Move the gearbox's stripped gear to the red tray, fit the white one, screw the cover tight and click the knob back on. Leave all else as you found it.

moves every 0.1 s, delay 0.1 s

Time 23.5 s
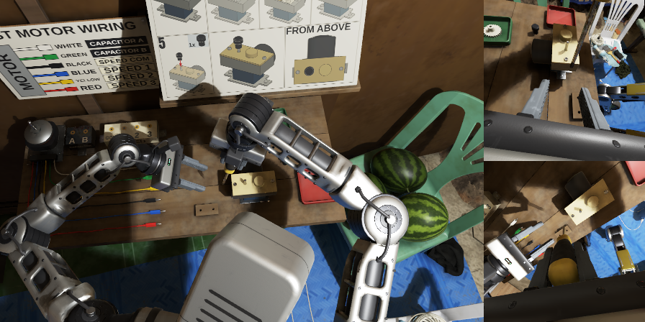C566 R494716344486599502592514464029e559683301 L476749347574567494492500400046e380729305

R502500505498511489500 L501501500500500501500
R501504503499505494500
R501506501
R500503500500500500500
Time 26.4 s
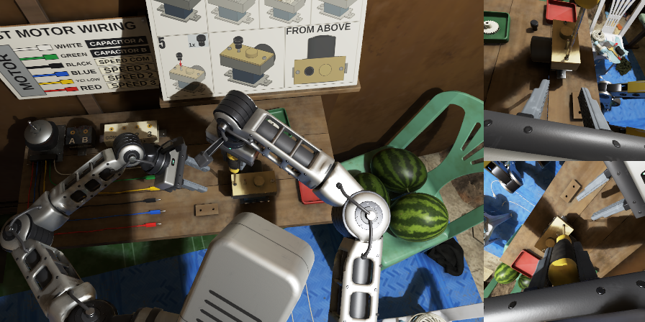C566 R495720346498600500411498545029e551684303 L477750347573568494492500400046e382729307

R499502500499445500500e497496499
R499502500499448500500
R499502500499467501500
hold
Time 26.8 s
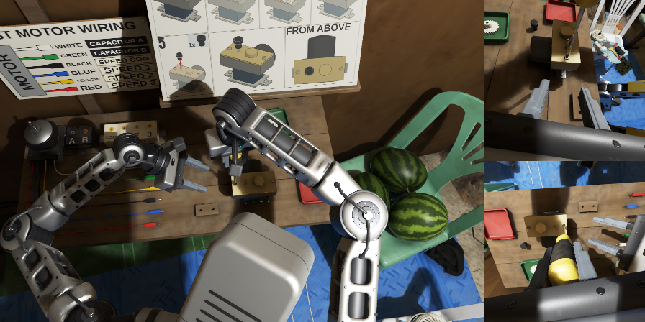C566 R495720346499600499406499466029e550683303 L477750347573568494492500400046e382729307

R500502499
hold
hold
R499498500500500500500
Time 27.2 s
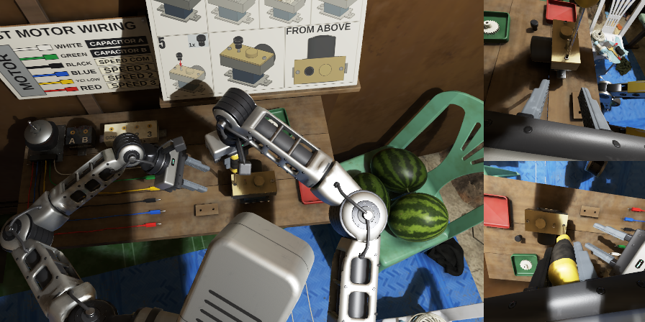C566 R495720346499600499410498456029e550683303 L477750347573568494492500400046e382729307

R499495500500504500500
R500494500500525500500
R500497500500547500500
R500499500500557500500
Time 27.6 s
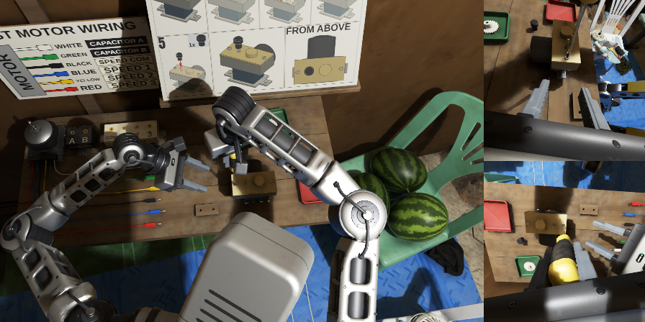C566 R495719346499600499404498471029e550682303 L477750347573568494492500400046e382729307

R500500500500559500500
R500500500500559500500e502491496
R500500500500559500500
R500499500500559500500
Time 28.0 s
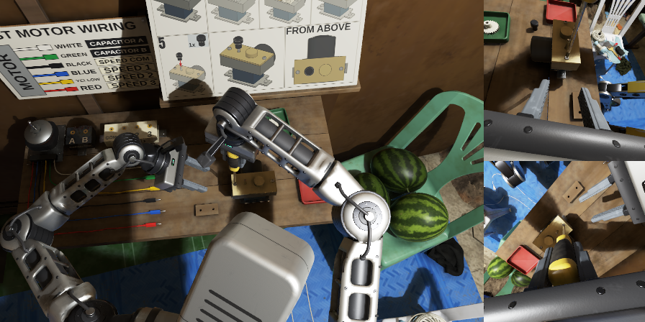C566 R495719346498600500417499555029e550680302 L477750347573568494492500400046e382729307

R500499500500559500500
R500500500500560500500
R500500499500560500500
R500500499500559500500
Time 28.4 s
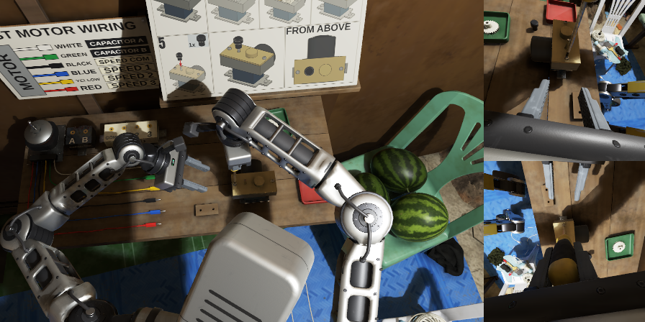C566 R495719346499600501491499600029e550677301 L477750347573568494492500400046e382729307

R500500500500559501500
R500500501500559500500e496490496
R500499500500559500500
R500499500500560500500
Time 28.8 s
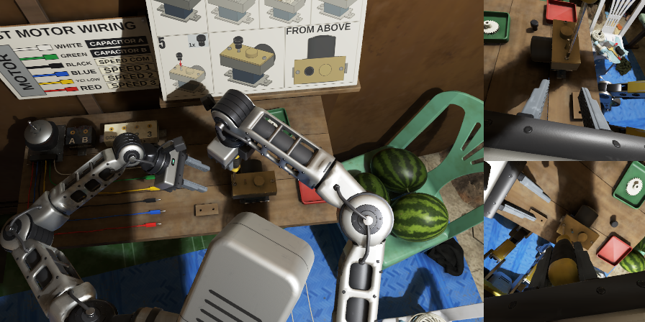C566 R495719346500600501572499569029e549673299 L477750347573568494492500400046e382729307

R500500500500560500500
R500500500500559500500
R500499499500559500500
R500499500500559500500
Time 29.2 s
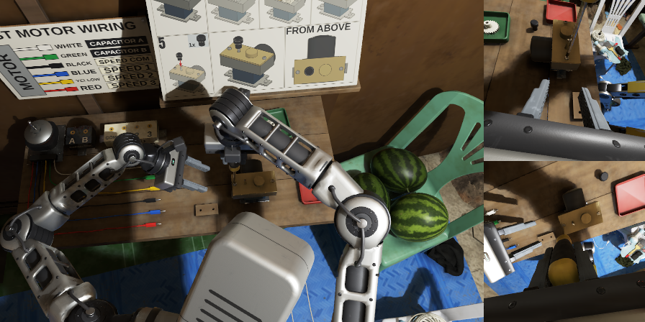C566 R495719346501600501599499487029e548670298 L477750347573568494492500400046e382729307

R500500500500559500500e493489494
R500500500500560500500
R500500500500556500500
R500504500499534500500
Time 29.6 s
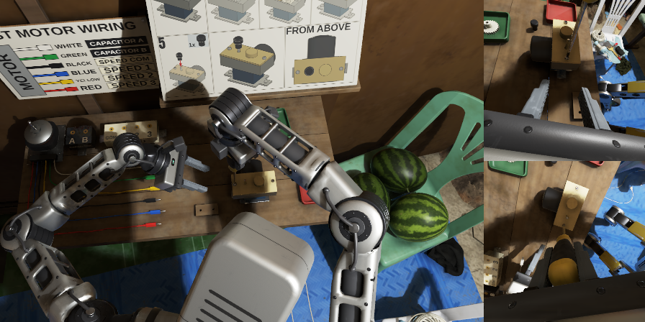C566 R495719346501600500551499414029e545666295 L477750347573568494492500400046e382729307

R500507500500508500500
R500505500500477500500
R500502500500453500500
R500502500500442500500
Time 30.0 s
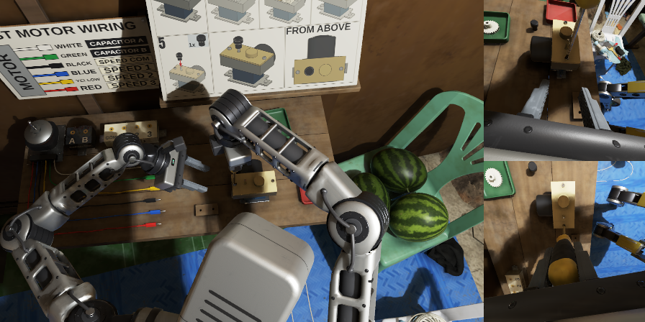C566 R495720346501600500537499407029e545666295 L477750347573568494492500400046e382729307

R500502500500440500500
R500502500499439500500
R500502500499439500500
R501502500500440500500
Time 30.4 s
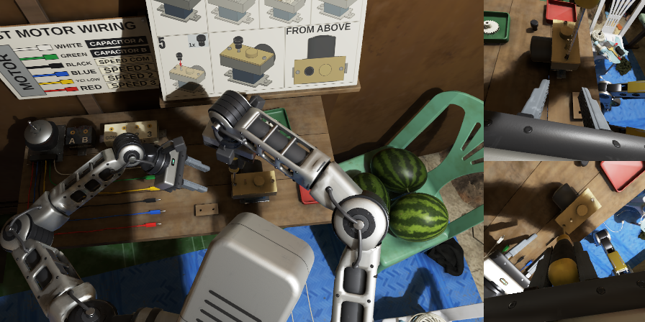C566 R495720346502600501595499469029e547670297 L477750347573568494492500400046e382729307

R501502500500440501500
R501502500499439500500e505507503
R500502500500439500500
R500502500500440500500
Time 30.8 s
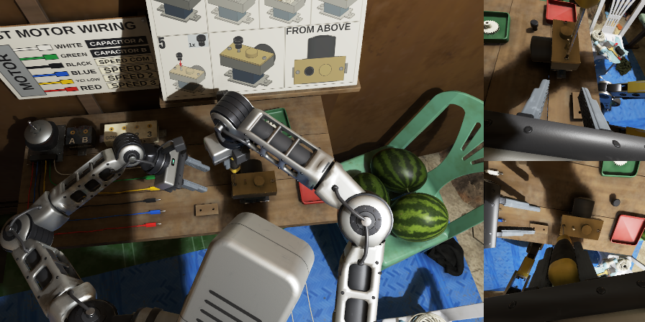C566 R495720346500600502583499555029e550673299 L477750347573568494492500400046e382729307

R500502501500440500500
R500502501500439500500
R500502500500439500500
R501502500500440500500
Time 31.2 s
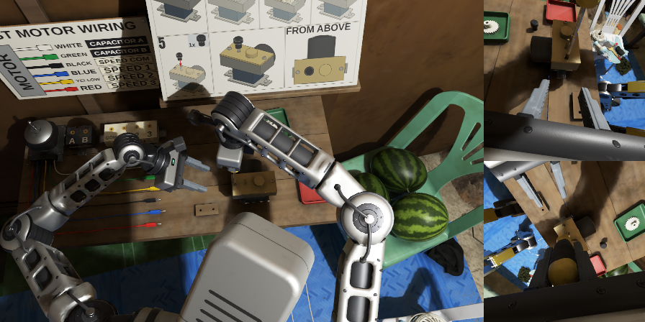C566 R495720346499600502509499600029e551677301 L477750347573568494492500400046e382729307

R501502501500440500500
R500502501499440500500
R500502501500439500500
R500502500500439500500
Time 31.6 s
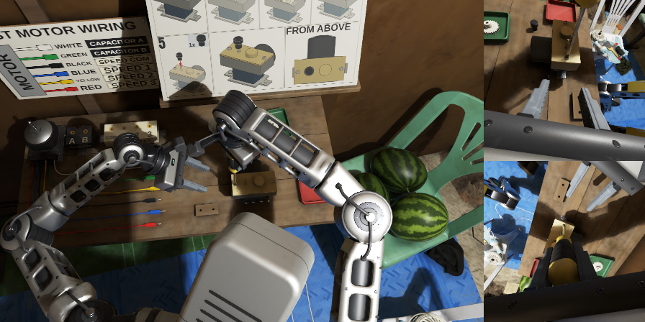C566 R495720346499600500428499569029e551680302 L477750347573568494492500400046e382729307

R500502500500440500500
R500502500500440500500
R500502500500443500500
R500502500500464500500e500501500
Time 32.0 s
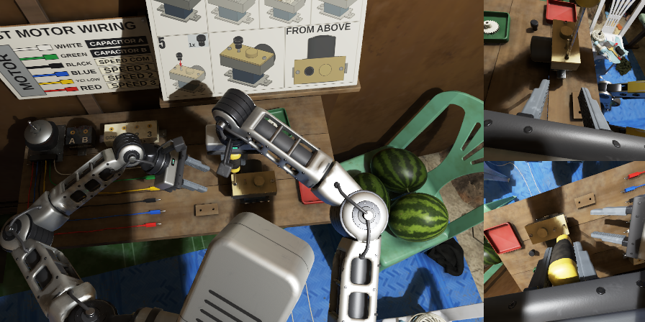C566 R495720346499600499401499487029e550683303 L477750347573568494492500400046e382729307

R500502500499487500500
hold
hold
R500498500
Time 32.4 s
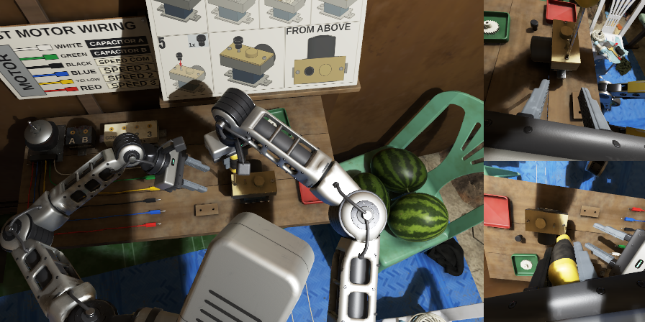C566 R495720346499600499410499457029e550683303 L477750347573568494492500400046e382729307

R500495500500503500500
R500494500500524500500
R500497500500547500500
R500500500500557500500
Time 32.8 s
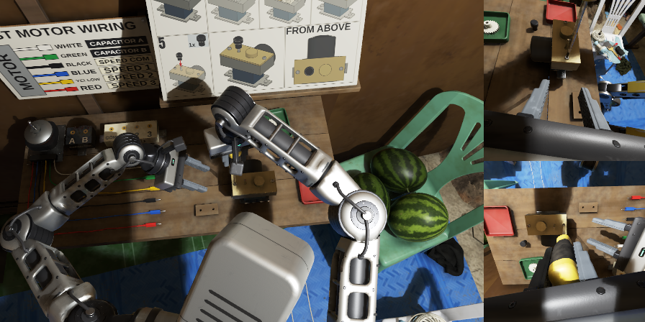C566 R495718346499600499402499480029e549682303 L477750347573568494492500400046e382729307

R501500500500559500500
R501499500500560500500
R500500500500560500500
R500500500500559501500e502492497
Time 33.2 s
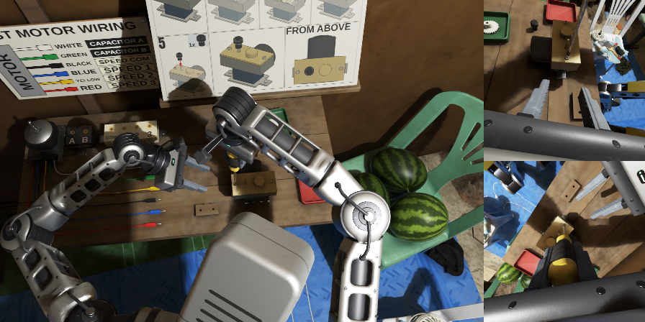C566 R495718346499600500423499564029e550680302 L477750347573568494492500400046e382729307

R500500500500559501500
R500499500500559500500
R500500500500559500500
R500500500500559500500
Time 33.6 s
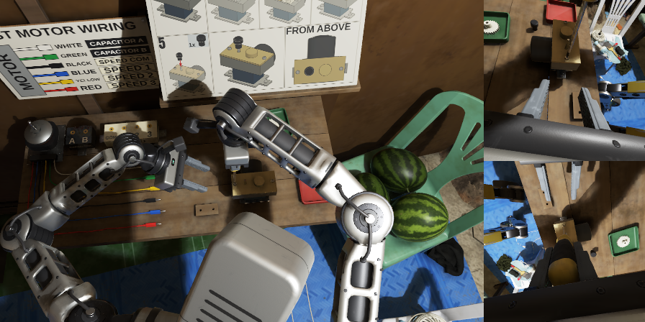C566 R495718346499600501502499600029e551677301 L477750347573568494492500400046e382729307

R500500500500560500500
R500499500500560500500e497489495
R500499499500559500500
R500500499500559500500
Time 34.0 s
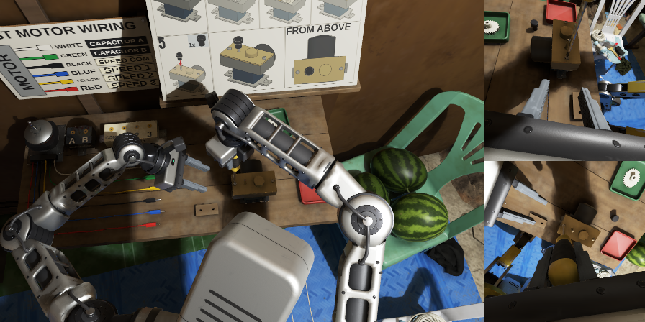C566 R495718346500600502580499561029e550673299 L477750347573568494492500400046e382729307

R500500500500559500500
R500499500500560500500
R500499500500560500500
R499500500500559500500e493490495
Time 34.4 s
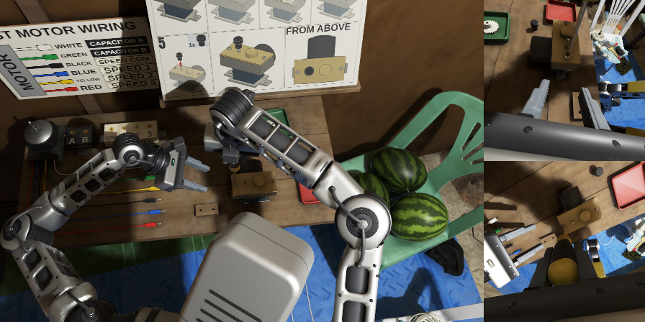C566 R495718346501600501597499475029e548670297 L477750347573568494492500400046e382729307

R499500500500559500500
R500500500500559500500
R500500500500555500500
R500503500500535500500
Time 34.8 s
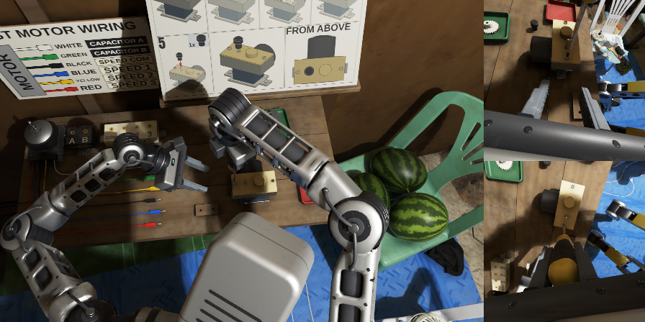C566 R495719346502600500542499409029e545666295 L477750347573568494492500400046e382729307

R500507500500508500500
R500506500500477500500
R500503500500453500500
R501502500500442500500
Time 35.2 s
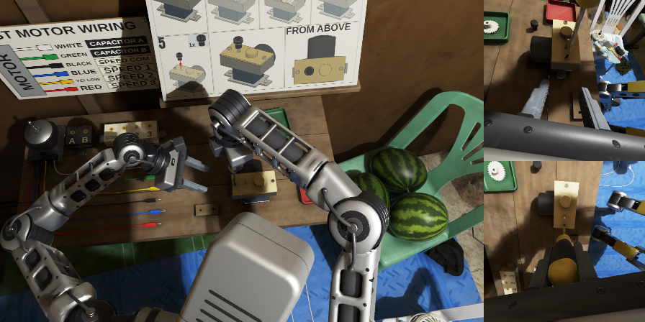C566 R495720346502600500546499411029e545666295 L477750347573568494492500400046e382729307

R501502500500440500500
R501502500500440500500e506508504
R500502500500440500500
R500502500500439500500
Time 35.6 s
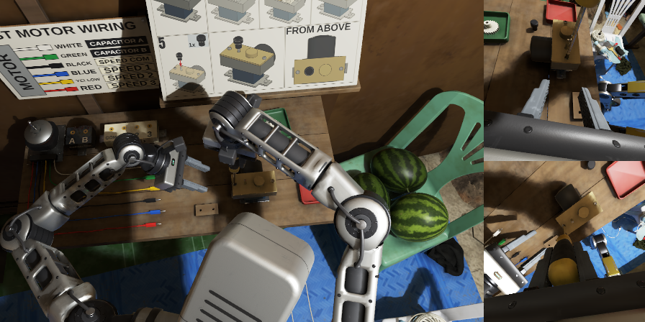C566 R495720346501600501598499480029e548669297 L477750347573568494492500400046e382729307

R501502500499439500500
R501502501499440500500
R500502500500440500500
R500502500500440500500
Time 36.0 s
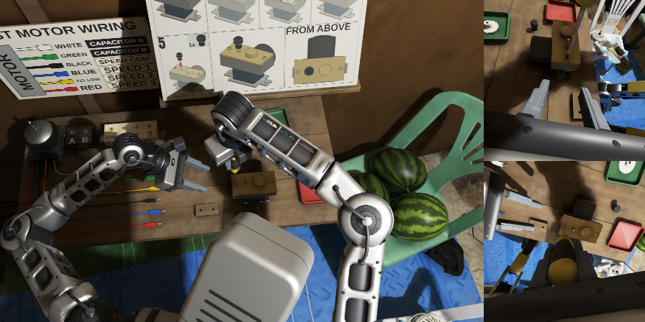C566 R495720346500600502577499564029e550673299 L477750347573568494492500400046e382729307

R500502501500439500500e503507503
R501502501499439500500
R500502501500440500500
R500502500500440500500
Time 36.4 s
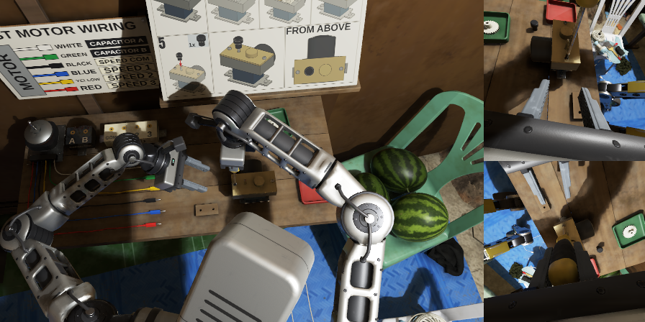C566 R495720346499600501497499600029e551676301 L477750347573568494492500400046e382729307

R500502500500440500500
R500502500500440500500
R500502501500440500500
R500502501499439500500
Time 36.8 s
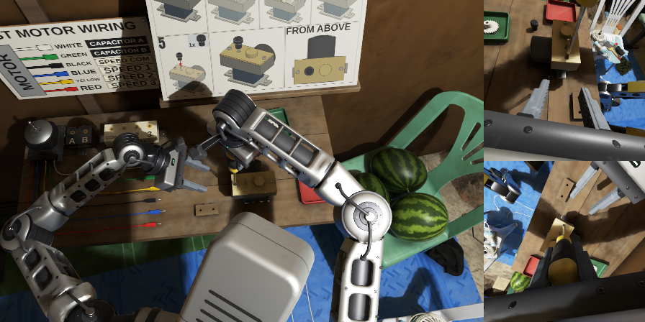C566 R495720346499600500420499560029e551680302 L477750347573568494492500400046e382729307

R500502500500439500500
R500502500500440500500
R500502500500444500500
R500502500500464500500
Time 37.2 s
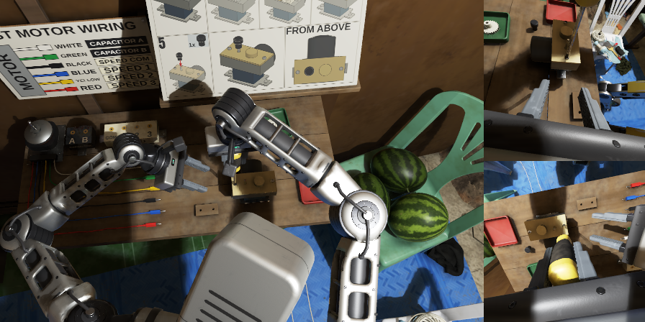C566 R495720346499600499403499476029e550683303 L477750347573568494492500400046e382729307

hold
hold
hold
R500498500
R499495501499503500500
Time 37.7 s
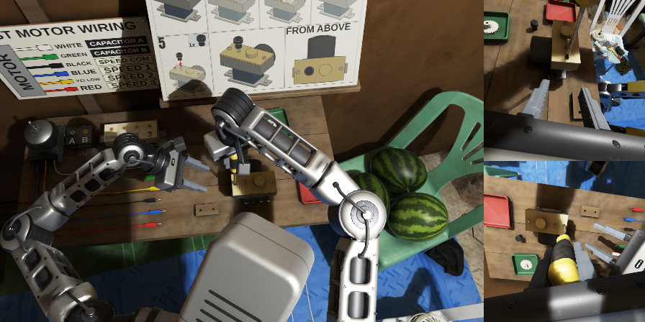C566 R495720346500600499410499456029e549683303 L477750347573568494492500400046e382729307

R500494501499524500500
R500497500500547500500e501492497
R501500500501558500500
R501500500500559500500
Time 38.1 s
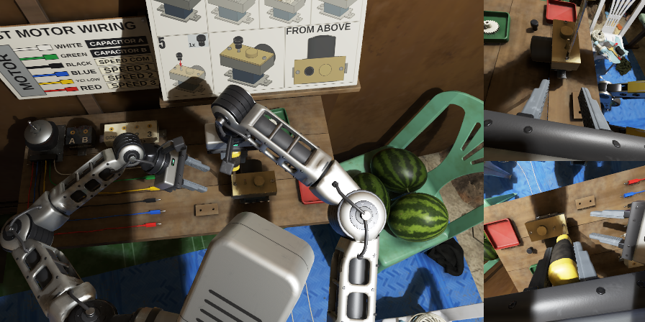C566 R495718346499600499400499502029e549681303 L477750347573568494492500400046e382729307

R500499500499559500500
R500500500500559500500
R500500500500559500500
R501500500500560500500
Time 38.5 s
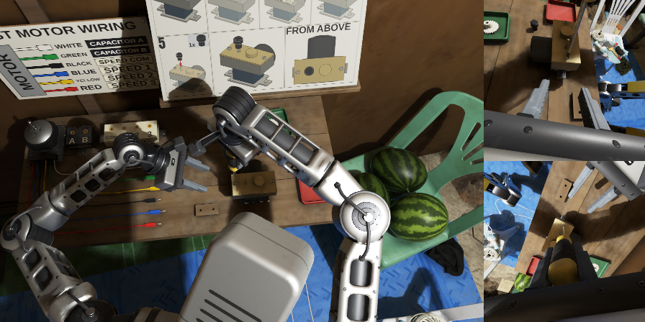C566 R495718346498600500439499579029e550679302 L477750347573568494492500400046e382729307

R501499500500560500500
R500500499500559500500e501490496
R500500499500559500500
R500499499500559500500
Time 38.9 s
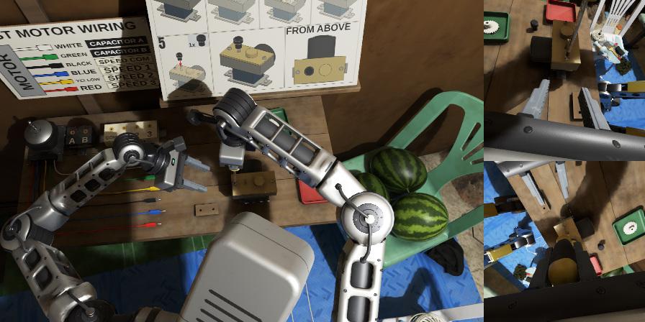C566 R495718346499600501524499597029e550676300 L477750347573568494492500400046e382729307

R500499500500560500500
R500500500500560500500
R500500499500559500500
R500500499500559500500e495489494
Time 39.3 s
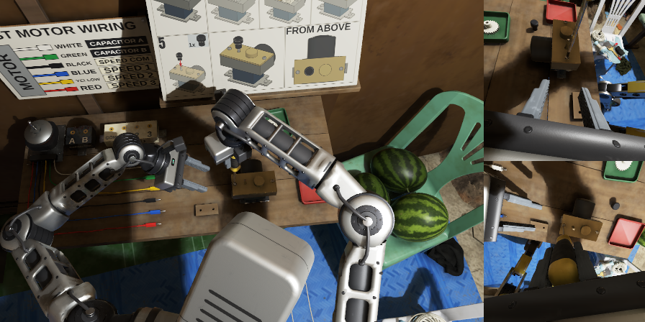C566 R495718346500600502591499541029e550672299 L477750347573568494492500400046e382729307

R499500500500559500500
R499499500500559500500
R500499500500560500500
R500500500500560500500
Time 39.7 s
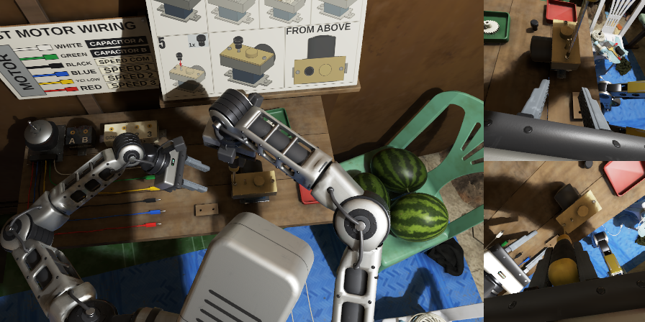C566 R495718346501600501589500455029e547668297 L477750347573568494492500400046e382729307

R499500500500559500500
R499500500500555500500
R500503500500534500500
R500507500500508500500
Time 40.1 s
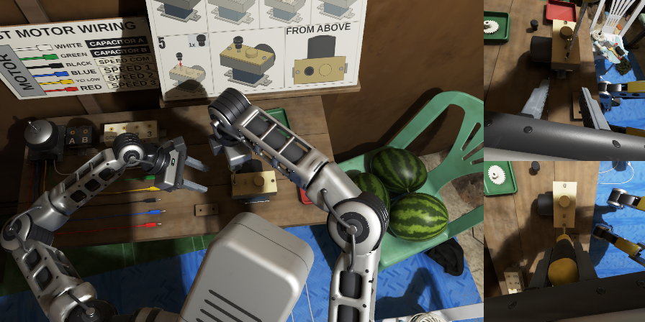C566 R495719346502600500527500404029e545665295 L477750347573568494492500400046e382729307

R500506500500477500500
R500503500500453500500
R501502500499442500500e507507504
R501502500499440500500
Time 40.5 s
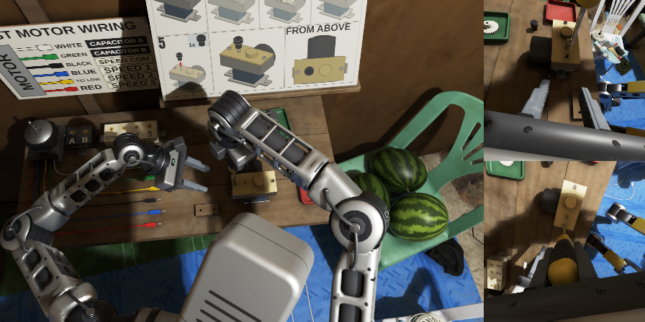C566 R495720346502600501564499423029e546667296 L477750347573568494492500400046e382729307

R501502500500440500500
R501502500500440500500
R501502500500439500500
R501502500500439500500
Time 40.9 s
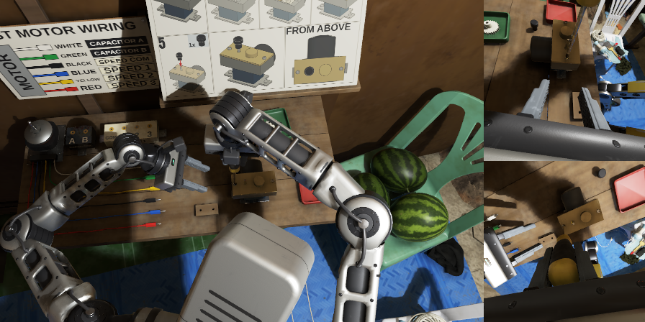C566 R495720346501600502600499502029e549670298 L477750347573568494492500400046e382729307

R500502501499440500500
R500502501499440500500
R500502500500439500500
R500502500500439500500e503507502
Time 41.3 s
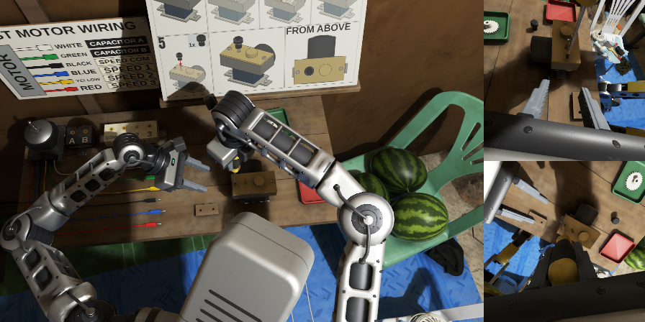C566 R495720346499600501560499580029e550674300 L477750347573568494492500400046e382729307

R500502501500440500500
R500502501499440500500
R500502501500440500500
R500502500500440500500
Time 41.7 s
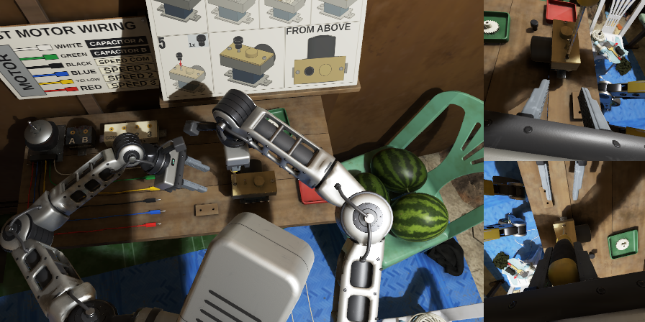C566 R495720346499600500475499597029e550677301 L477750347573568494492500400046e382729307

R500502500500440500500
R500502501500439500500
R500502501500439500500
R499502500500440500500
